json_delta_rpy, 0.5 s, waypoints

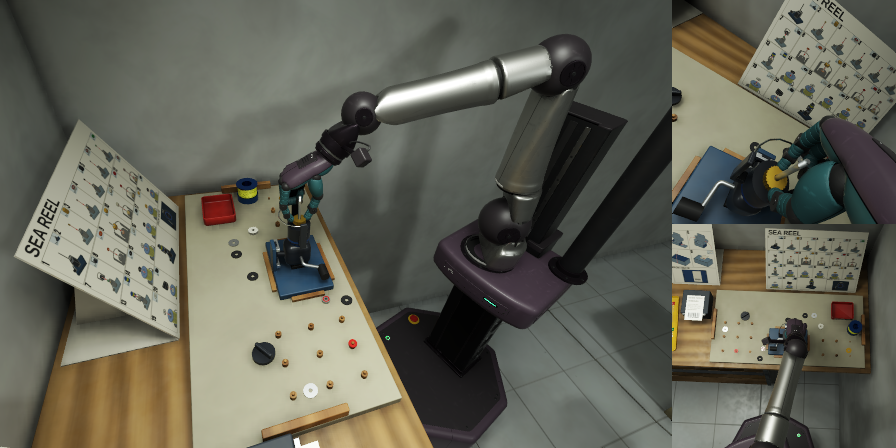R 491 -233 1029, 4 6 -100, 91 -41 1, 9, tips 14 30 124, 16 64 125, 7 44 69, -10 40 61, -21 40 55. Base. Camera 809 232 1484, -52 -57 -64, -79 61 9

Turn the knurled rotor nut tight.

{"arm": {"position": {"x": -0.4, "y": 2.7, "z": 1.6}, "rotation": {"roll": 0.0, "pitch": -0.6, "yaw": -46.1}, "grip": 0.00, "thumb": {"thumb_x": 2.7, "thumb_y": 3.8, "thumb_z": -0.8}, "index": {"index_x": 0.4, "index_y": -5.6, "index_z": -1.9}, "middle": {"middle_x": 0.0, "middle_y": 0.0, "middle_z": -4.8}, "ring": {"ring_x": 0.0, "ring_y": 0.9, "ring_z": -3.8}, "little": {"little_x": -0.3, "little_y": 0.8, "little_z": -3.3}}}
